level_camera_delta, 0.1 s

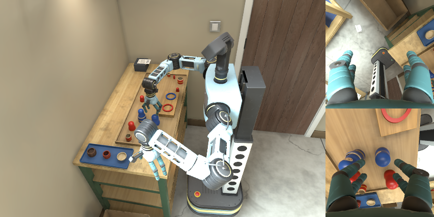R -140 1006 1067, -1 100 0, 91 1 -41, 62, tips 19 -39 131, 19 39 131, -19 39 131, -19 -39 131. L -105 829 539, 0 100 0, -59 0 81, 112, tips 19 66 131, 19 -66 131, -19 -66 131, -19 66 131. Base. Camera 1139, -5 68 73, 100 7 0

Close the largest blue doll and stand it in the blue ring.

R508520497500499499499t500500500i500500500m500501501r500500500 L500500500500500500500 B500500500
